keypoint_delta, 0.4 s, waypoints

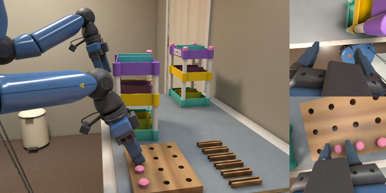R -21 344 588, 41 91 8, 19 0 -98, 40. L -163 197 981, 29 96 -2, -6 0 -100, 94. Base. Camera 394, 0 29 96, 100 0 0

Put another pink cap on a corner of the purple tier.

R500500500508500461492500539 L500500500 B500500500
